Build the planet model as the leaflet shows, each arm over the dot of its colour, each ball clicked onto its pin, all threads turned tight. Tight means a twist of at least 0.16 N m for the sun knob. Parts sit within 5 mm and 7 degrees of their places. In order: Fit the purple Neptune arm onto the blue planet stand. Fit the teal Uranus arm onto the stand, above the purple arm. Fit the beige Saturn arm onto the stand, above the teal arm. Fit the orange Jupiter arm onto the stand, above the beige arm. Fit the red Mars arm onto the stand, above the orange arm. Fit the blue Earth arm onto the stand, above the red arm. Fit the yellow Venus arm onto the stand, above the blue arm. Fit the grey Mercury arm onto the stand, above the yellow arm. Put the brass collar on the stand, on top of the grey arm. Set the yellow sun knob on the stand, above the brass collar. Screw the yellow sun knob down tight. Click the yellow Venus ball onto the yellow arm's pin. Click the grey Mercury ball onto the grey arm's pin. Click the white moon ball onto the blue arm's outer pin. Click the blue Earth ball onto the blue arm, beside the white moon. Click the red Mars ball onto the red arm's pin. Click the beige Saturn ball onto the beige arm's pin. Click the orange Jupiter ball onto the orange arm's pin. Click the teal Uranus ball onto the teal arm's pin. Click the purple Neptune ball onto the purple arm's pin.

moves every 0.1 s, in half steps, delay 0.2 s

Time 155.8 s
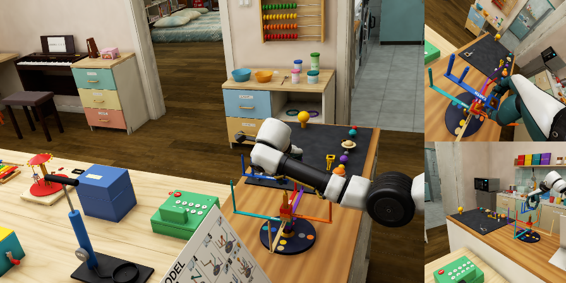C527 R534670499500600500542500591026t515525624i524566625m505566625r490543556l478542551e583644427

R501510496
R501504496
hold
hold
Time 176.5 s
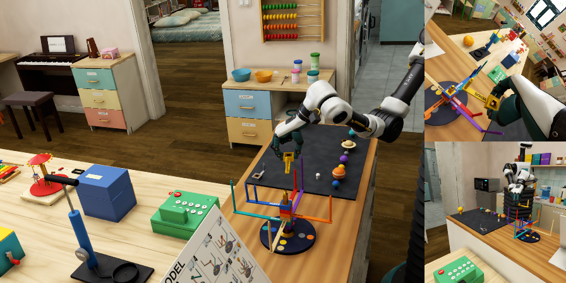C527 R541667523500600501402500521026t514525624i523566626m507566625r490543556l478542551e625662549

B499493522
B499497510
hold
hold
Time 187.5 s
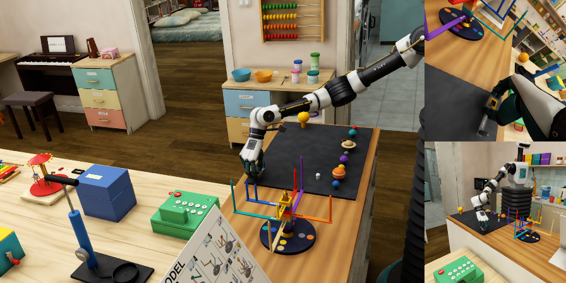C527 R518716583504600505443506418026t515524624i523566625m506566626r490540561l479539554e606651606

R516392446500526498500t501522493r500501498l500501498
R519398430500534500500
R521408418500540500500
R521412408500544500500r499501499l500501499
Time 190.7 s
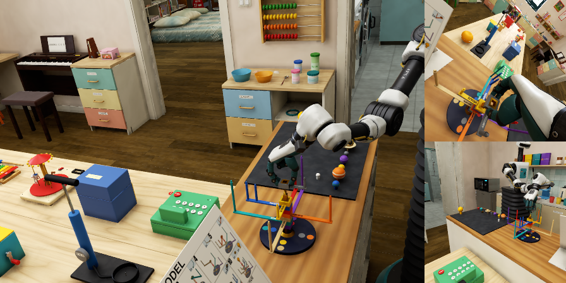C527 R534675500505600497409506542026t515524624i523566625m506566626r490542556l478542551e619648534

R504528499500500502500
R504528499
R504530501t500522493r500501499
R502528500
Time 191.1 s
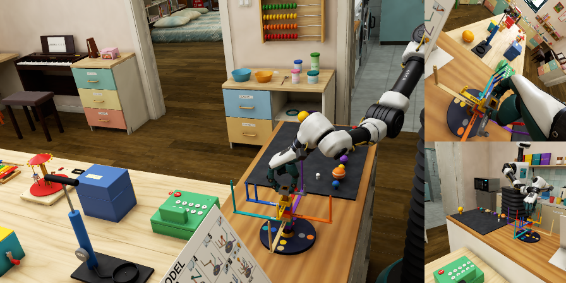C527 R534680500504600497409505541026t515524624i523566625m506566626r490542556l478542551e619650534

R504522501
R504512499
hold
hold
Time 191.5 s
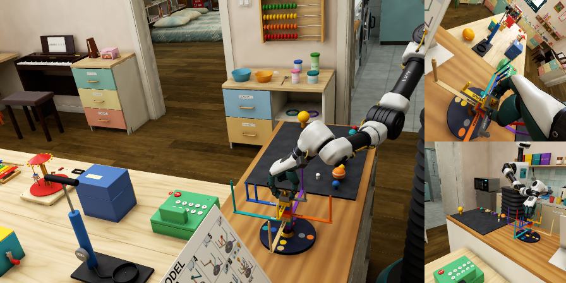C527 R534686500504600497409505541026t514524624i523566625m506566626r490543556l478542551e620652535

hold
Rt501511498i500494499m500494498
R504496501t500499500i500499500m500499500
R504494501t500498500i500502500m500502500
Rt500496500i499504500m500504500
R504494499t500493500i500509499m500510499r500499502l500499501
R502492498t501494500i500509499r500496503l500500503
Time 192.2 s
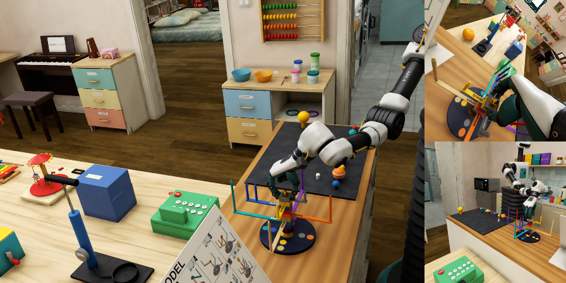C527 R534686500504600497409505541031t514522624i523568626m506568626r490543556l478542551e621653535

R502484500t501498501i501505500m500505500r500498506l500499503
R502476502t501500500r500499504l501498506
R502462502m500499500r500500503
R502450500r500501504l500500503
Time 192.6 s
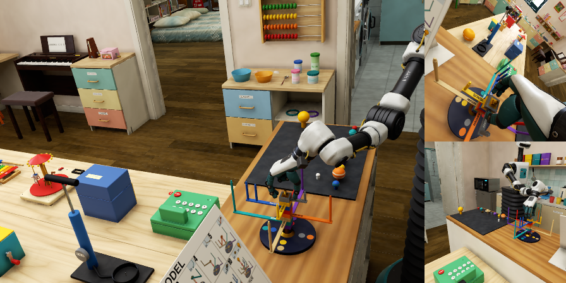C527 R534685500504600497409505541045t514517624i523576625m506577625r490540559l478541553e620652535

R504444501l500500502
R504450501r500500502
R504466501r500500502
R502480500r500499501
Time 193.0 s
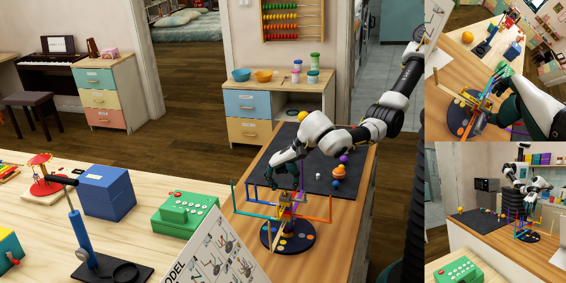C527 R534677500504600497409505541043t515517624i524576626m506576625r490541564l478540558e619650534

Rl501500501
Rr500500501
R504496499
hold
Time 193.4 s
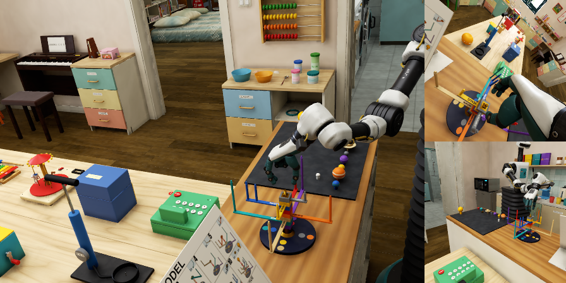C527 R534673500504600497409505541043t515517624i524576626m506576625r490540566l479539560e619648534

hold
Ri500501500m500499500
Rt500493501i498509501m500489495
Rt500483502i495519501m499475479
Rt500476500i493525499m500470459
Rt500478498i494519497m500480461
Rt500486497i496511497m501495476
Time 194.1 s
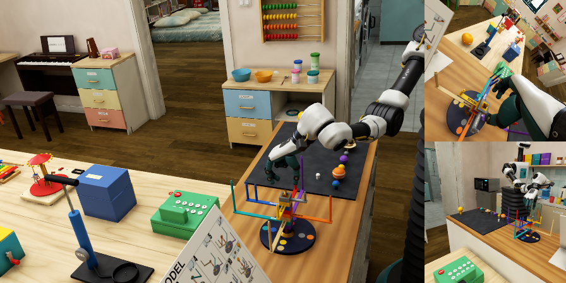C527 R534673500504600497409505541052t515506626i520590627m505556611r490541566l479539560e619648533

Rm501498491
Rm501499494
Rm500499495
B499500497
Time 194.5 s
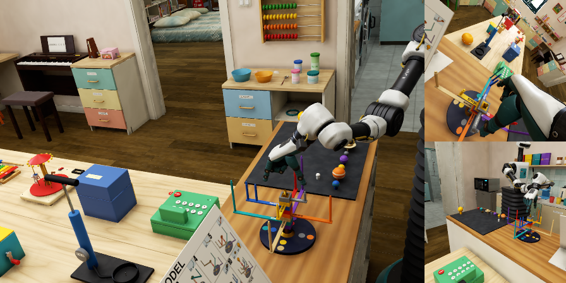C527 R534673500504600497409505541072t515488623i515606624m506544579r490541566l479539560e619648533

B497501489
B494502477
B491503464
B487504453
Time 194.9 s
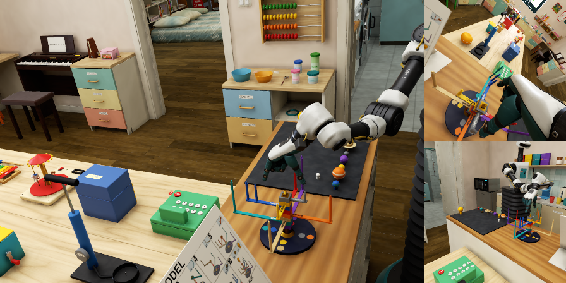C527 R533673504504600497410505543072t515487623i515606624m506543574r490541566l479539560e619648537

B485505444
B483506435
B482507429
B480508425
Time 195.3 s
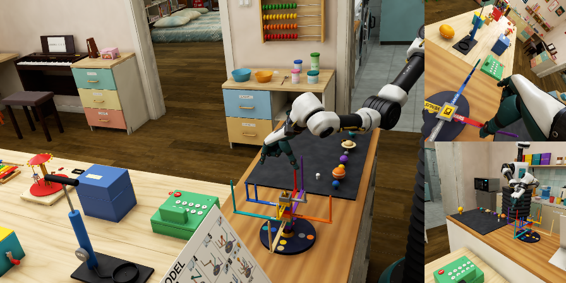C527 R533673528503600497416505554072t515487623i515606624m506543574r490541566l479539560e622649549

B480508422
B480508423
B480507424
B481507428
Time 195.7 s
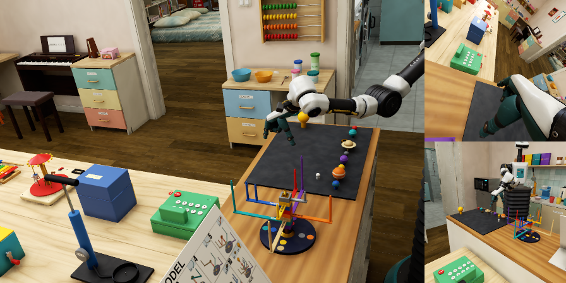C527 R541673569503600496430505571072t515487623i515606624m506543574r490541566l479539560e632648570

B483506435
B485505443
B488504453
B491504464
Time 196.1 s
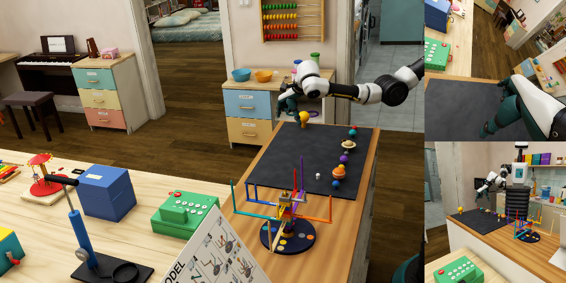C527 R556673608502600495447505585072t515487623i515606624m506543574r490541566l479539560e645648589

R500498498 B494503475
B497501488
hold
hold
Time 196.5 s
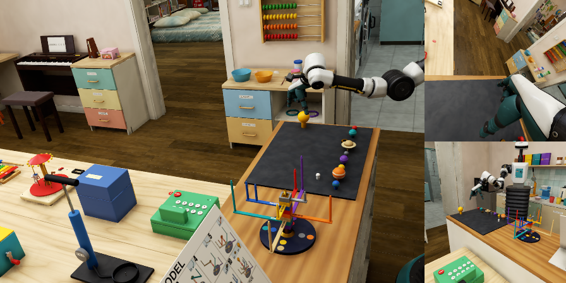C527 R568673626501600495457505590072t515487623i515606624m506543574r490541566l479539560e654648597

hold
hold
hold
hold
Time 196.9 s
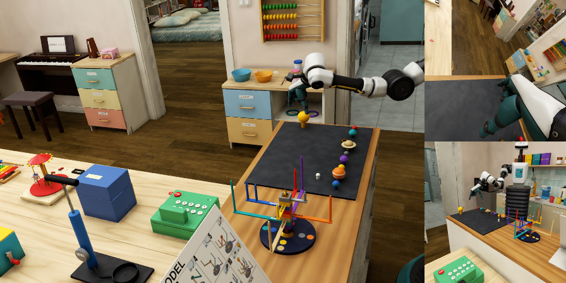C527 R568673627501600495458505590072t515487623i515606624m506543574r490541566l479539560e654648598

hold
hold
hold
R512498500500494500500t500508502i500492502
R526498503500488500500t500512502i500488502
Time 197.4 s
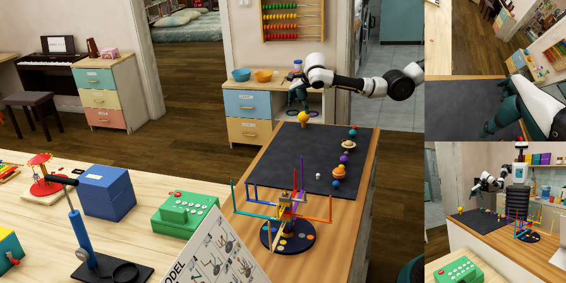C527 R568673627501600495458505590072t515487623i515606624m506543574r490541566l479539560e655648598

R550502507502476500500t500513501i500488501
R571506511502464500500t500510498i500488494
R589516516502454500500t500509493i500489489
R598520518502450502500t500511486i501488483
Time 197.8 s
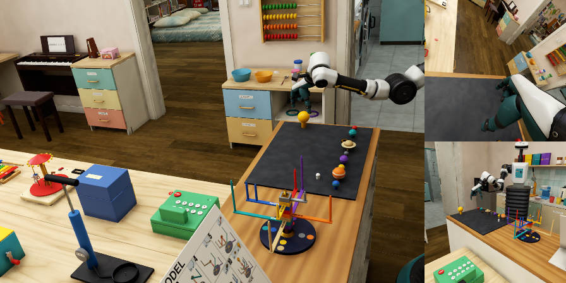C527 R575674628501600496447504585052t515500625i515593625m506543574r490541566l479539560e662659601

R604530519504446503500t501511484i501491487
R609540518502442500500t500505491i500497493
R607552518502444500500t500502497i500501500
R601564516502446502500t500505498i500497499m500500499r500500499l500500499
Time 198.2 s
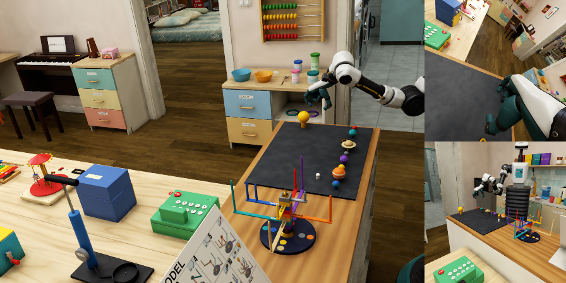C527 R592678632501600498424502565033t516513612i516578609m506543574r490541566l479539560e677672609

R587578512500454502500t500501500i500499500m500501500
R574590509500460500500t500505499i501494498m500500499r500500498
R552596505500472500500t500499500i500499500m500500501r500500501
R530596503498484500500t501504499i501495499m500500499r500500499l500500499
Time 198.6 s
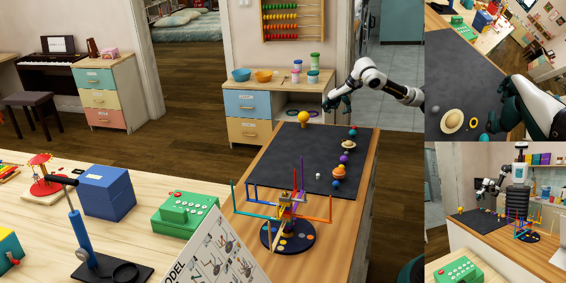C527 R612691635500600500405500532027t516517608i516576607m506543574r490540566l479539559e705681629

R514586501498492500500t501499499i500502501m500500501r500500501l500500501
R504572499
R500550498
R500530498
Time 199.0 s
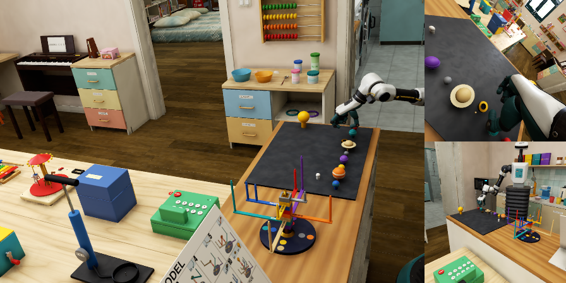C527 R619710636501600500402501518024t516519607i517572607m506544574r490540565l479539559e721681635

R500514498
hold
hold
hold
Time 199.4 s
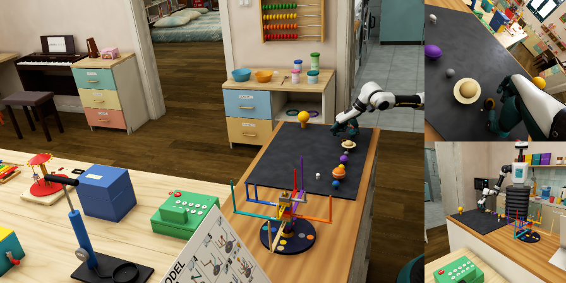C527 R619718636500600500402500518027t517518607i517575608m506543574r490540566l479539560e722682632

hold
hold
R498498500
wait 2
R498498498
hold
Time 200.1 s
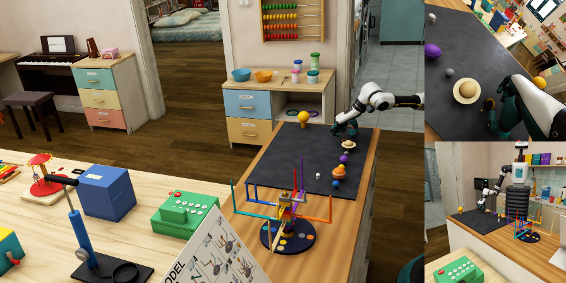C527 R619718636500600500402500518027t517518607i517575608m506543574r490540566l479539560e722682632

hold
hold
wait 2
R500506498
R502516498500500502500
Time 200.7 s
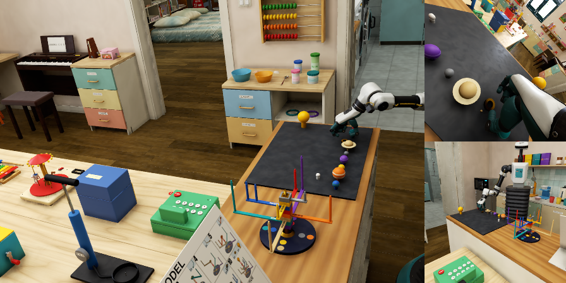C527 R619719636500600500402500518027t517518607i517575608m506543574r490540566l479539560e722682632

R503524496
R503526496
R500520498
R500514498
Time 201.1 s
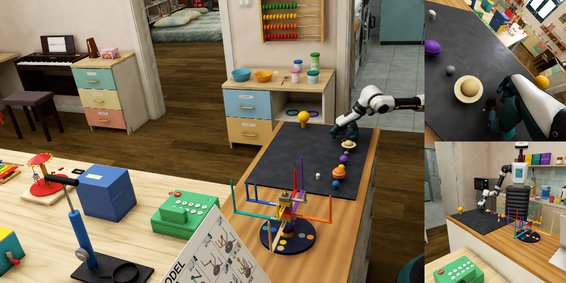C527 R619723636500600500402500518027t517518607i517575608m506543574r490540566l479539560e723683631

hold
R500502498
hold
hold
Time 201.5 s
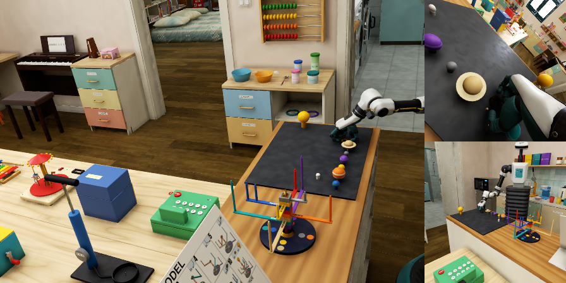C527 R619725636500600500402500518027t517518607i517575608m506543574r490540566l479539560e723683630

hold
Rt500506499i500495500
hold
Ri500495500
Rt500502500i500495500
Ri501495500
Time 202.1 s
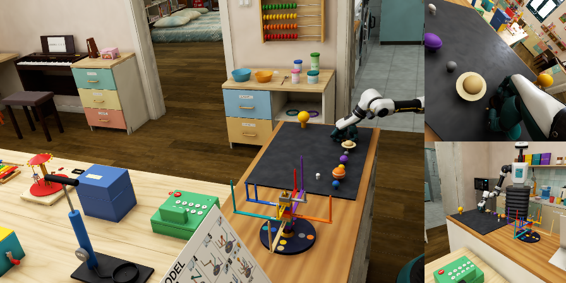C527 R619726636499600500402500518021t517522606i517572608m506543574r490540566l479539560e723683630

Rt500497500i501495500
Rt500495500i501495500
Ri501495500
Ri500495500
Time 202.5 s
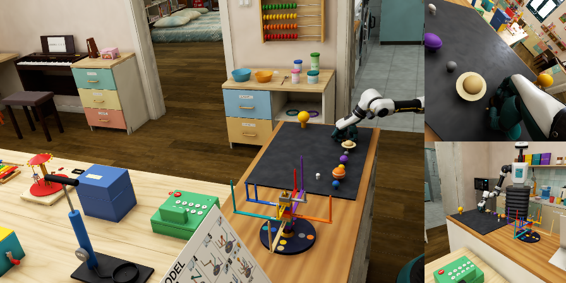C527 R619726636500600500402500518017t517523606i518566608m506543574r490540566l479539560e723683630

R500498498i500495500
Ri500495500
Rt499502500i500499499
R500500498t500503499i501498498m500500497r500500498l500500498
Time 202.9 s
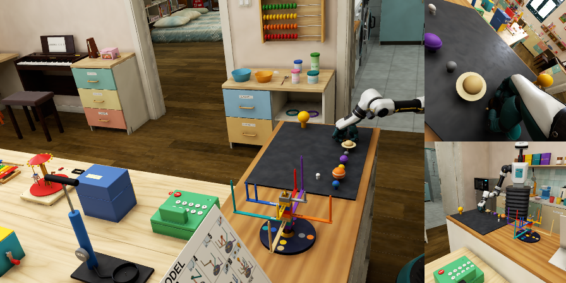C527 R619726636499600500402500518018t517519606i518561608m506543574r490540566l479539560e723683630

Rr500500497
Rt500503500i500497499m500500497l501500497
Rt500503500m500500497r500500497
R500500498i500496499m500500497r500500497l500500498
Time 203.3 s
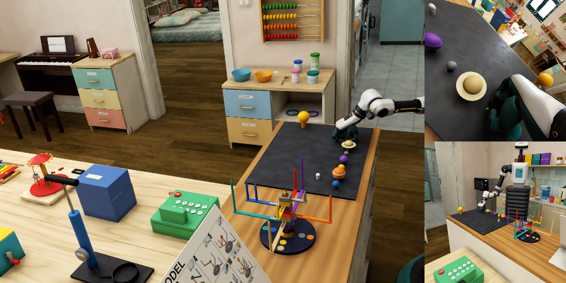C527 R619726636499600500402500518017t516520606i519560608m506543572r490540564l479540558e723683630

Rm500500497l500500498
Rm500500497r500501497l500500498
Rt500503499i501495498m500500497l500501498
Rl500501498
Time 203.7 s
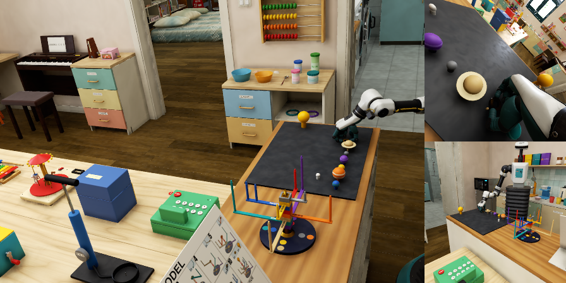C527 R619726636499600500402499518016t517521607i518561608m506544569r490540561l479540556e723683630

Rt500503498m500501498r499501498
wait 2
R498494498
R498490498
R498484500
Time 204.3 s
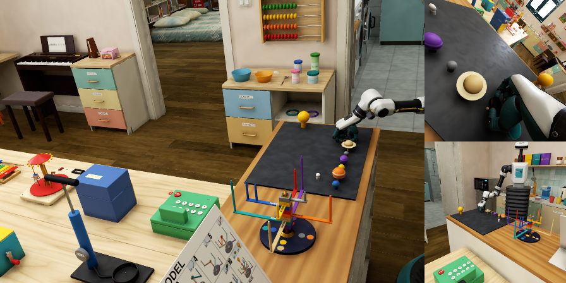C527 R619726636499600500402500518016t517522607i518561608m506545565r490542558l478541553e723683630

R500476498
R498458498
R496438497
R485408495
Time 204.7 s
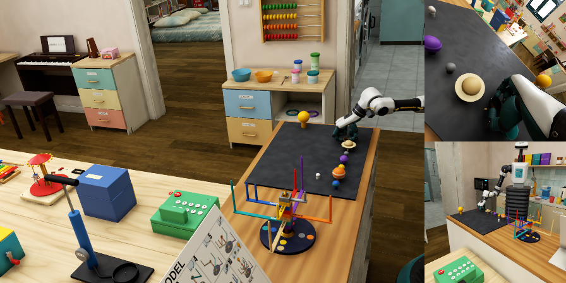C527 R619723636499600500402499518016t517522607i518561608m506545565r490542558l478541553e723683631

R473388493
R453382489
R437388486
R418396481
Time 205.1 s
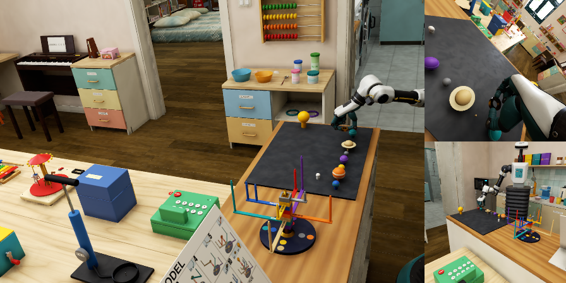C527 R616707636499600500402499518016t517522607i518561608m506545565r490542558l478541553e718681635

R406406479502502498500
R396418477
R391428476
R393442476
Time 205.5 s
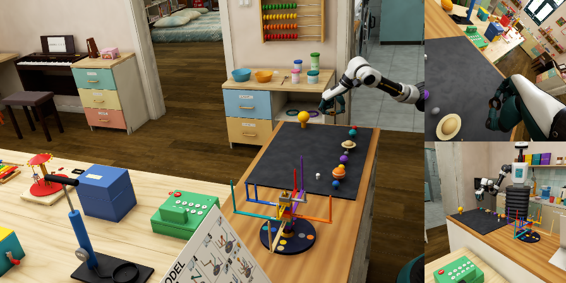C527 R601687633500600500402500519016t517522607i518561608m506545565r490542558l478541553e694678628

R396454477
R412466482
R430474485
R453484489
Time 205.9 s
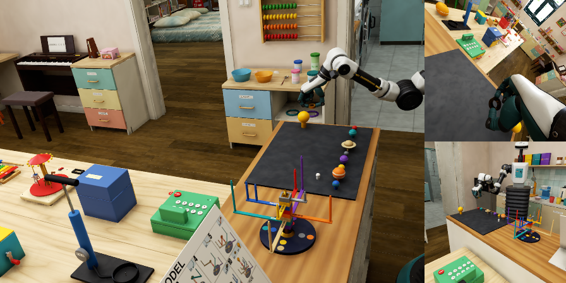C527 R579675629501600500402501519016t517522607i518561608m506545565r490542558l478541553e671666615

R471490493
hold
hold
R502498498
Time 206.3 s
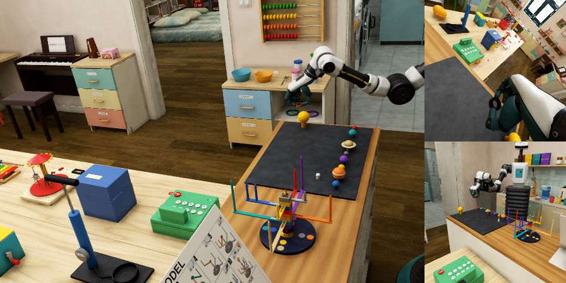C527 R567671627500600500402500519016t517522607i518561608m506545565r490542558l478541553e662657610

hold
hold
hold
hold
